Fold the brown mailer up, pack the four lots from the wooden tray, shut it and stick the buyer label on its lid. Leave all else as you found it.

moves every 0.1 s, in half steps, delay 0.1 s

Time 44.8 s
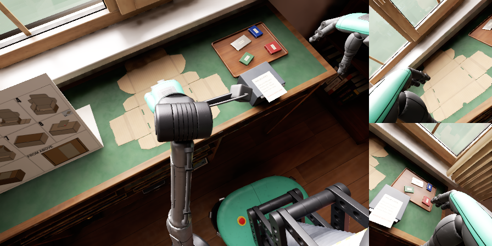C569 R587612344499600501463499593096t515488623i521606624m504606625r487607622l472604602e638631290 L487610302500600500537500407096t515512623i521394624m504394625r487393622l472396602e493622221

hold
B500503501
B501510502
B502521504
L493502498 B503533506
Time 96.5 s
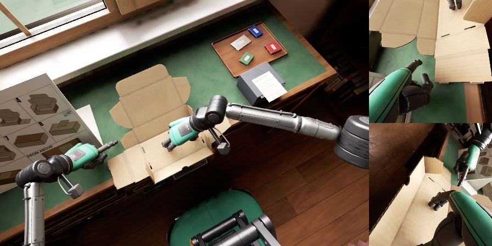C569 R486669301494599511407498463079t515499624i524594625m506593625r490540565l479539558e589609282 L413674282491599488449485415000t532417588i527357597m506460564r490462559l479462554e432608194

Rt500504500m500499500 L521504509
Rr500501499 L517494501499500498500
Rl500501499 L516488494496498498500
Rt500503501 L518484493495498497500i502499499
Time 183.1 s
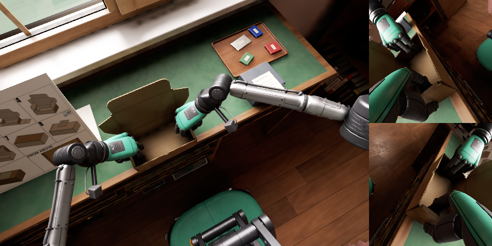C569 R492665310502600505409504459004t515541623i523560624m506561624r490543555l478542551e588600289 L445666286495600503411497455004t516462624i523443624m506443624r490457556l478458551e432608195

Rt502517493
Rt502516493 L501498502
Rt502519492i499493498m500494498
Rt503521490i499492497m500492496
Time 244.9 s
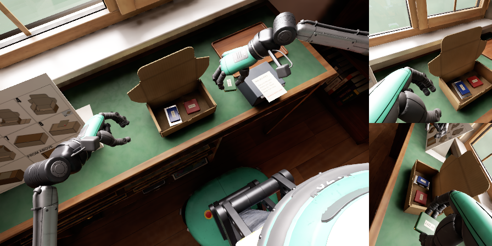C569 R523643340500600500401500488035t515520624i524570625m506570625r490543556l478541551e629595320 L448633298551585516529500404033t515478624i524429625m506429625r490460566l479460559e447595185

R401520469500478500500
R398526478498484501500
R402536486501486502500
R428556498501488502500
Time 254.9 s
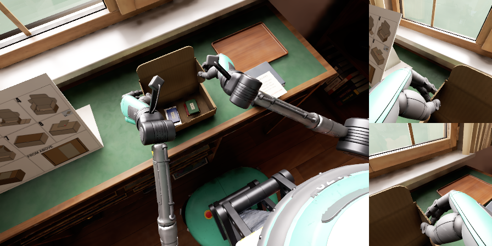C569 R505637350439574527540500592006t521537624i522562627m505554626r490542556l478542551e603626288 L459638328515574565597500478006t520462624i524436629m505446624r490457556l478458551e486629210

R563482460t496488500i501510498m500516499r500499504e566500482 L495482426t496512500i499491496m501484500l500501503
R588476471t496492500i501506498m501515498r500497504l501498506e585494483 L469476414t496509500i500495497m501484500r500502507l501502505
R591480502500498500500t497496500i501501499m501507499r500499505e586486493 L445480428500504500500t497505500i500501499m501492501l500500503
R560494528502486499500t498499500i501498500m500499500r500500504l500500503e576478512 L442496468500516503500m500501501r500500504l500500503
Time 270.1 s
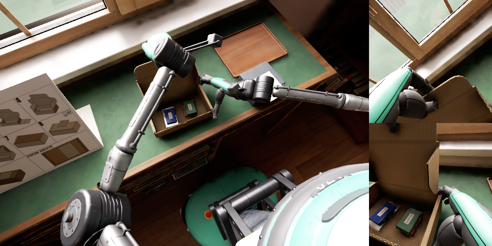C569 R505664338441577475459499591096t515467609i522628609m504624613r487621613l472615594e624615302 L478623349493598516539518409001t515462625i524447626m507447627r490460566l478461559e452599245

L504500489514500504500t503473487i497511494m498513492r500500497l501500497
L509500477525500511500t505466482i496515493m498516490
Ri498496502 L514500467533500514500r500500497l501500497
L513500466536500514500t506469484i498516493m500517490r500500497
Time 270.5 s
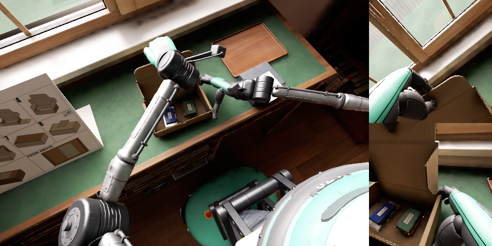C569 R505664338441577475459499591096t515468609i522627610m504624613r487621613l472615594e624615302 L479623347488596527538529412000t514459623i520447625m505447625r490460563l479461557e451601241

L511504473536500514500l501499498
L509506482534500513500t505469484r500500497l500500498
L507510489534500513500
L505514493534500513500r500499497l500500498e507518465
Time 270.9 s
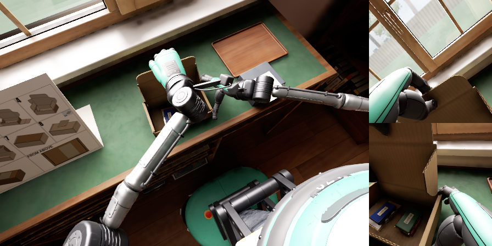C569 R505664338441577475459499591096t515468609i521626610m504624613r487621613l472615594e624615302 L480623343479585549533553422000t515459624i520447625m507447625r490460560l479461554e450606231

L503520495534500516500e510518468
L505524493534500516500e514520470
Rt501501501 L504532489534500516500m497518489r499499499l500499499e518524472
L506538485533500514500
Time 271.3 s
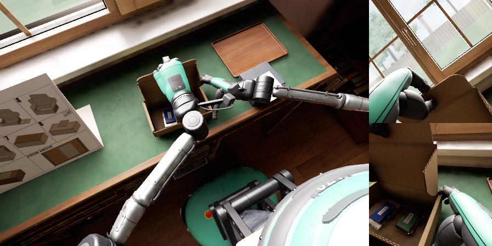C569 R505664338441577475459499591096t515468610i521626610m504624613r487621613l472616594e624615302 L481624342471568567527573437000t514459623i520447625m507447625r490459557l479461552e452609224

L507544484530500514500t504471485i500517492r500499499l500499499
L509546482527498511500t505471484m498518490r500499499l500499499
L509550482525498511500
L507550484521500509500
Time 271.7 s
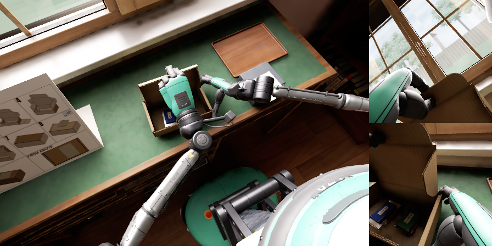C569 R505664338441577475459499591096t516469610i521626609m504624613r487621613l472616594e624615302 L483627338466548581519588456000t513454622i517443626m506443626r490458556l478459551e455613219

L502542490512500505500
hold
hold
Ri500496503
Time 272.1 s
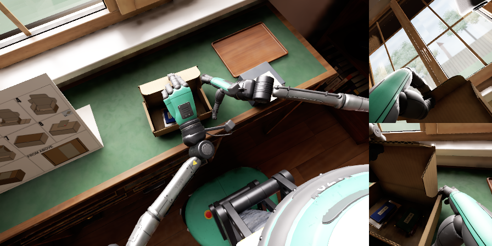C569 R505664338441577475459499591096t516469610i521626609m504624613r487621613l472616593e624615302 L484630336464538585515593465000t513455622i517443626m505442627r490458556l478459551e458615218

Rt499500500
hold
L497524500493502498500t503486494i503511496m500511495
R496504498499504498500t500503502i499498501 L496526493493506498500t500499500i500501500m500501500
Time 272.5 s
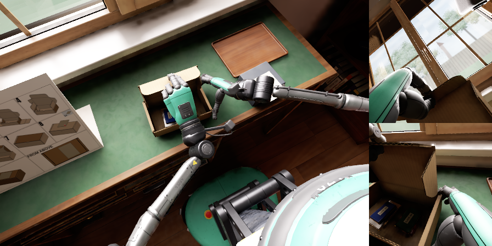C569 R505664338441577475460499591096t515469610i522626610m504624613r487621613l472616593e624615302 L484630336464538585515593465000t513455622i517443626m505442627r490458556l478459551e458615218

R493506495500506500500 L497530487492508496500t500501500i499499500m500499500
R493506495500508500500i499497502l500501499 L498528486491504495500t500501500i499500500
R493506495t501501501 L498524486489500496500t500502500i499501499m500501499
R495504497497504500500t502501501 L500522484489498496500t500504500i499502499m500502499
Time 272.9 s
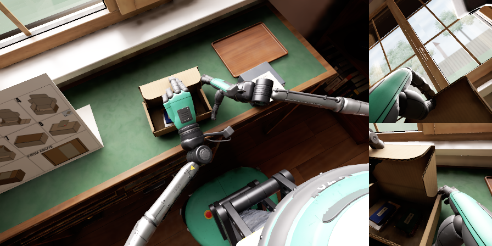C569 R505664337440577477463499593096t513470611i522628609m504624613r487621613l472616593e624617300 L485633333468541585515591461005t514457622i517436627m505436628r490458556l478459551e456614215

Ri498495503 L500524484489498496500t500512501i501496498m500498497r500502503l501502502
L500524484489498496500t501516501i504492498m501496496r500502506l501502505
L500522484488500495500t501513501i507494497m501497496r500501505l500501504
L503520485488500495500i506498498m501502497l500500503
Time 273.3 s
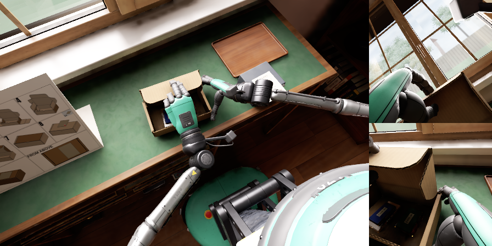C569 R505665337440576477464500593096t514470611i521626610m504624613r487621613l472616593e623618299 L485636330468546583516589457029t514470623i519427626m506426626r490460561l479461554e456614213

L503520485488500495500t501503501r500500502
L503522485489498496500i504503499m500508498r500500502l500500502
L503522485489498496500i503504499m500510498r500500502
L504524486489500496500t500501500i502505500m500511498r500500502l500500502
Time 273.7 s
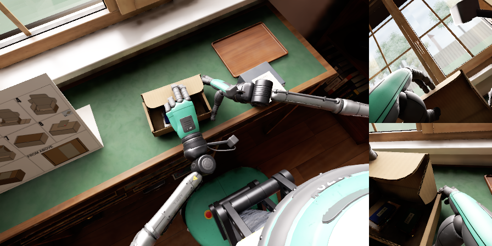C569 R505665337440576477464500593096t514470611i520626610m504624613r487621613l472616593e623618299 L487637326469551580518586452035t515475624i526426624m507424624r490459563l478461557e455613210

L502524490489500496500m500512499r500500502
Li500504501m500512499r500500502l501500502
L497516503i498502501m500512499
Rt500502501i501498502m500499501 Li498501501
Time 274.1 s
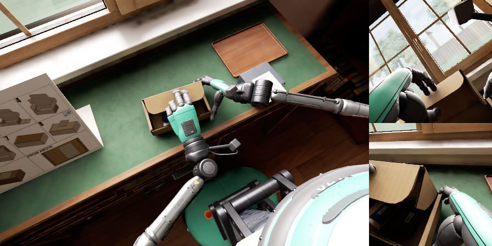C569 R505665337440576477464500593096t515470612i520626610m504624613r487621613l472616593e623618299 L488639324470554578520584449030t515476624i527431624m507430624r490460566l479461559e455613208

Li498500501
Ri501497502 Lm500505500
Ri501496503r500499501 Lt499508500m500500501
Lt497522499i501500500m500499500
Lt497520499m501500500
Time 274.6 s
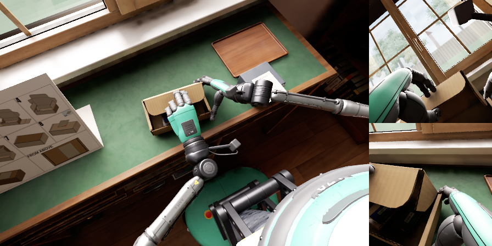C569 R505665337440576477464500593096t515471612i520627609m504623614r487621613l472616593e623618299 L488639324470555578520584449031t515478624i524430626m506434624r490459566l479461560e455613208

Lt499508500m500502500
Lt500498500i500503499
Ri500495503
Li499502499
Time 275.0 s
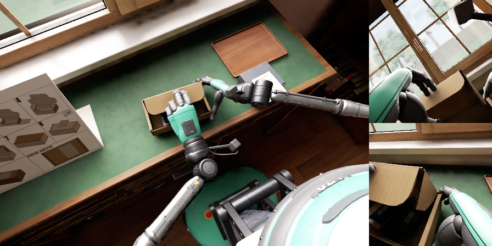C569 R505665337440576477464500593096t515471612i521627610m504623614r487620614l472616593e623618299 L488639324470555578520584449047t512493624i525430625m506432624r490459566l479461560e455613208

Lm500503500
Ri500496502 Lt500499500i500501500
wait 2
L494516508497500500500i500500501m500504499
L493520511497502500500
L492522515e495496512
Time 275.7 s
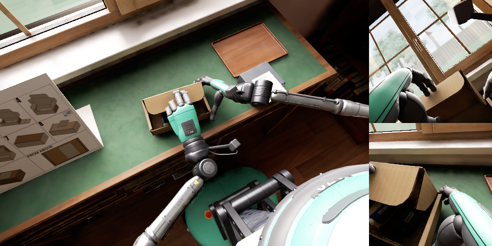C569 R505665337440576477464500593096t515471612i520626609m504623614r487620614l472616593e623618299 L487639324471554579519584449046t512492624i525429626m506431624r490459566l479461560e455613208

Ri501496503 L493522516494504500500i500504499e496496514
Rt500501501i501497503 L491522518494504500500i500507498m500501500
L494524515i499510498m500500501
Ri501496503 L495522512i499513498m500498501
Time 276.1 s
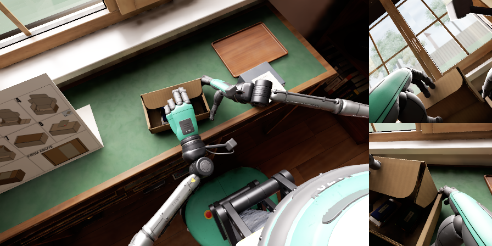C569 R505665337440577477465500594096t515472613i520628609m504623614r487620614l472616593e623618299 L487641326473554580518584449049t512492624i525421626m506434623r490459566l479461560e454612210

Li500508499m500499500
L495514507494500500500
Li500502500m500501500
hold
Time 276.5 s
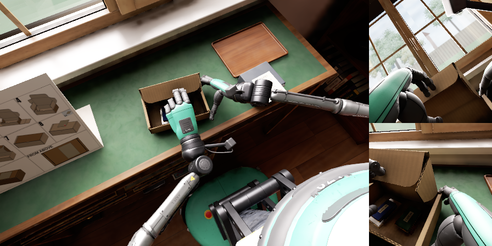C569 R505665337440576477465500594096t515473613i520628609m504623614r487620614l472616593e623618299 L487643327474555579518584448047t512492624i525426625m506433623r490459566l479461560e454612210

R500500500500500500500 L500500500500500500500i500504500
hold
Ri501495503m500499501l499500500 Li500504499
Li500504499
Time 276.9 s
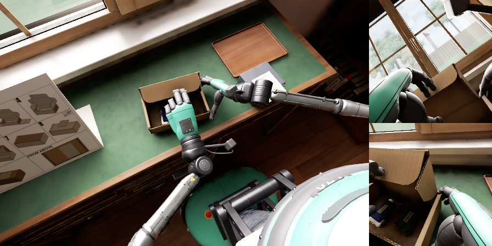C569 R505665338440576478465500594096t515473613i521626610m504623614r487620614l472615594e623618298 L487642327474554580518584449045t512492624i525428625m506434624r490459566l479461560e454612210

Rm500499500l500501499 Li500504499
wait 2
R497500497 L494510505496498501500
R496498495500498500500 L491516508494496500500
Li500505499
R496500498 L493508504496498501500
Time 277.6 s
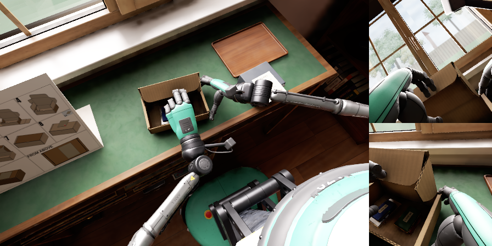C569 R504664337440576477465500594096t515473613i521626610m504622614r487620614l472615594e623618298 L486644327473555579519583448045t512491624i526429625m506434624r490459566l479461560e455612211

hold
hold
hold
R497500497499498498500
hold
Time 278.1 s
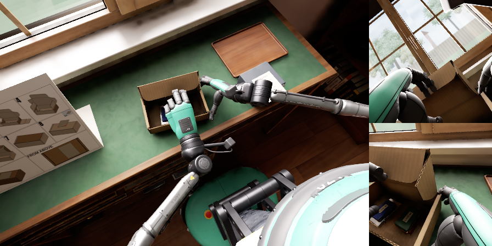C569 R504665337440576477465500594096t515473613i521625610m504622614r487620614l472615594e623618298 L486644327473556578518583447043t512491624i526432624m506434624r490459566l479461560e455612211

L497504503
hold
R497500500
hold
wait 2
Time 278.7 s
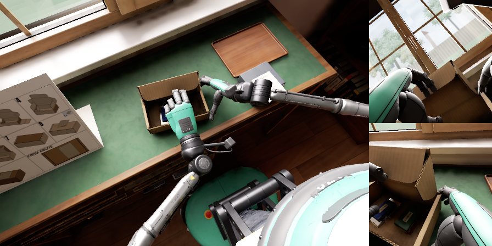C569 R504665337440577477464500593096t515473613i521625610m504622614r487620614l472616594e623618299 L486644327473556578518583447043t512491624i526432624m506434624r490459566l479461560e455612211

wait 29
L498500491496504498500t503494500i499488501m500487501
Rt500499499i500498501m500502499r500502498l499503498 L502492480492508496500t503500500i497479501m500481501
R497498497t500496497i500500501m500503498r500505496l499504496 L507476474485508494500t502507500i497473500m500479501
Rt500495497i500501500m500504498r500506495l499505495 L509460474478506492500t500513500i497474497m500483500
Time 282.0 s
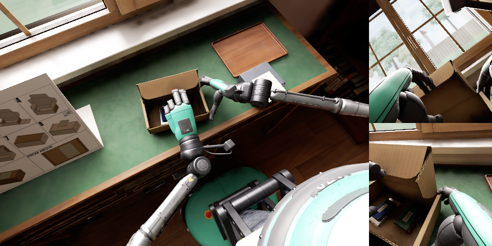C569 R504665337440577477464501593096t515472613i521625611m504622614r487621613l472616593e623618299 L487644325476558578517581444052t515489624i525420625m506422625r490459566l479461560e453611209

R497498500i501501500l499505495 L515444474470502492500i497481497m500490500
L516438479465500493500t500505500
Rr500501499 L509436495463500490500i501505501e474472525
R499500498 L500442513460500489500i502511503e475474545
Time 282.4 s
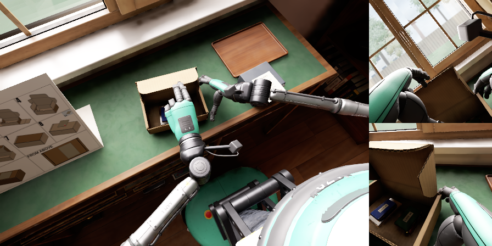C569 R504664337440577476464501593096t515468610i521627610m504626612r487626608l470622587e623618299 L489634320481573566520569430087t515501624i521393622m506406625r490459566l479461560e448605206

Ri501499500 L495444522460500489500i502510502e479474559
L495446522458500488500e486478567
L494450524458500488500i501502500
L493456529458502488500
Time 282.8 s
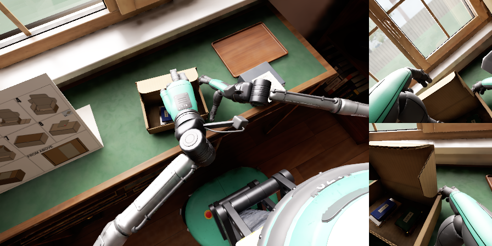C569 R504665337440577476464501593096t515468610i521626610m504626612r487627608l470622587e622618299 L489624322487589544525546415081t515501624i523404625m506405625r490459566l479461560e444600216

L491474539458502488500
R497498500 L487494550458500488500
Ri500499501 L485508554460500489500
L487508553463500490500
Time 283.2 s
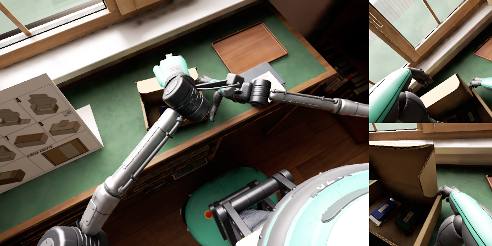C569 R503664337440577476464501593096t515468610i522626610m504626612r487627608l470622587e622618299 L487619330496599513527514405081t515501624i524405625m506405625r490459566l479461560e446597236

L491504533476500494500
Ri499500500
hold
hold
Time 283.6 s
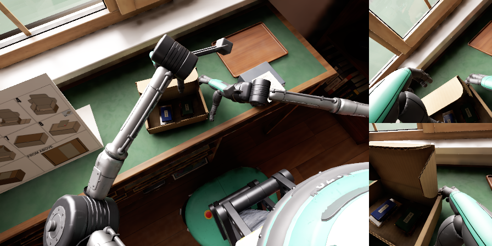C569 R503664337440577476464501593096t515468610i521626611m504626612r487627608l470622587e622618299 L486620335500600499527499404081t515501624i524405625m506405625r490459566l479461560e448596243

L500500500500500500500
hold
R501500502
R501500502
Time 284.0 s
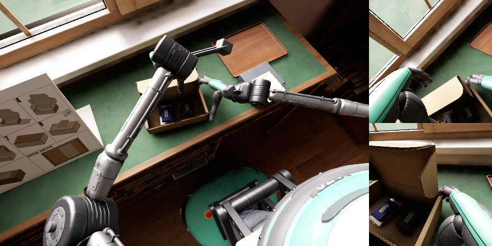C569 R503664337440577476464501593096t515468610i521626610m504626612r487627608l470622587e622618299 L486620335500600499527499404081t515501624i524405625m506405625r490459566l479461560e448596243

hold
hold
L496532508500502500500
L493562516
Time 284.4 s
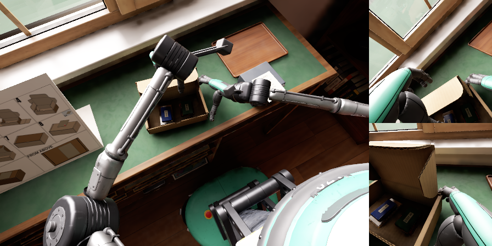C569 R503664337440577476464501593096t515468610i521626610m504626612r487627608l470622587e622618299 L485622336500600499527499404081t515501624i524405625m506405625r490459566l479461560e448596243

L495572512500502500500
L500556500
L505538475e494508474
L510524455e486504465
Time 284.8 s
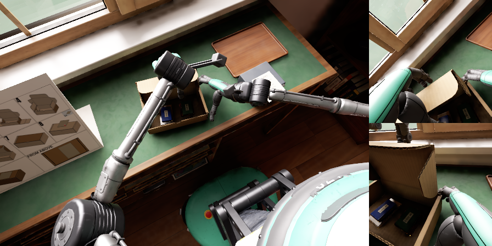C569 R503665337440577476464501593096t515468610i521626610m504626612r487627608l470622587e622618299 L485634336500600499526499403081t515501624i524405625m506405625r490459566l479461560e449600239

L513520444
L516526445
L514530449
L513536453i500501501
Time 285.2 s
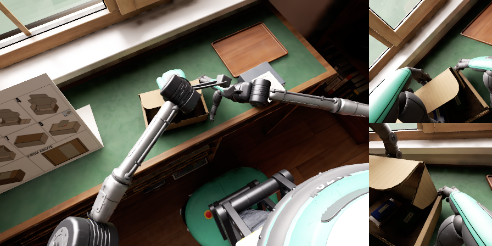C569 R503664337440577476464501593096t515468610i521626610m504626612r487627608l470622587e622618299 L488637327500600500526500403082t515501624i524404625m506404625r490459566l479461560e447601233

L511542457
L509552461m500502501
L508560470m500503501
L506558476i500502500m500504501
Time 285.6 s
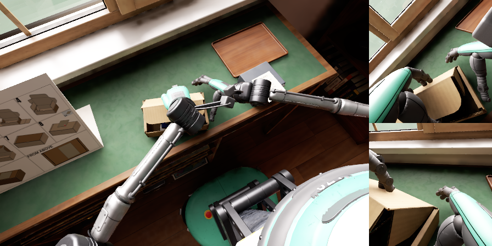C569 R504664337440577476464500593096t515468610i521626610m504626612r487627608l470622587e622618299 L490645318499600500526501403083t515501624i524404626m507403625r490460566l479461560e446602225

L504546483
L502532490t500494501m500503500
L500520497t500499500
L502516499i500499500
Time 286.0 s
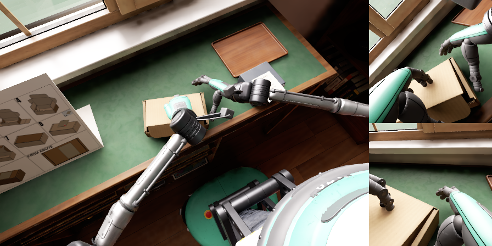C569 R503664337440577476464501593096t515468610i521626610m504626612r487627608l470622587e622618299 L490653316499600500526501403079t515499625i524406626m506404625r490460566l479461560e447604222

L502518499
L500518497m500502501
L500516497m501502501
hold
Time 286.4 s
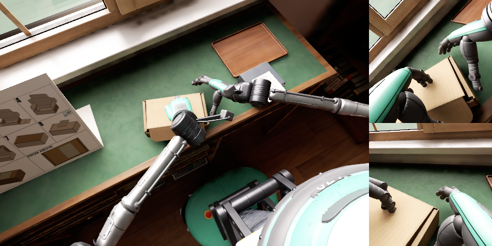C569 R503664337440577476464500593096t515468610i521626610m504626612r487627608l470622587e622618299 L490654316499600501526501403081t515501624i524405626m506405624r490460566l479461560e448605221

Lm501503502
hold
hold
hold
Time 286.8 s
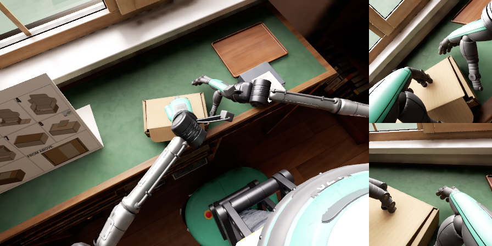C569 R504664337440577476464500593096t515468610i521626610m504626612r487627608l470622587e622618299 L490654316499600502526502403080t515501624i524405626m506405625r490460566l479461560e448605221

R520464512t500506504i500494504m500494504r500495504l501495506
R536430524503498500500t500510507i500489508m500489508r500489508l502490510
R530428532510484494500t500511507i500489508m500488508r500488509l501489510 L500514497
R509452529517468489500i500489508m500489508r500489508l501489509
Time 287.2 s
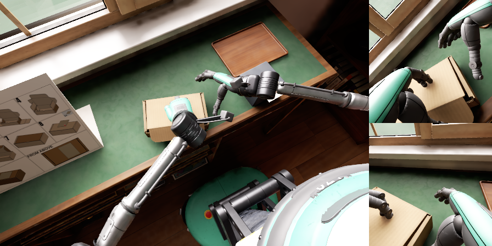C569 R508656340441577477463499593096t515475615i521618616m504618618r487619614l472615594e626615301 L490654316499600502526502403080t515501624i524405626m506405625r490460566l479461560e448605221

R493468529524456485500t500504503i500489507m500489506r500489506l500490507
R489474530526452484500t500503502i500488506m500488504r500487504l500491506
R488476529527450483500t500504502i500486503m500488501r500488502l500490505 L500516497m501503501
R486476527527450483500t500508503i500489501m500489500r500489501
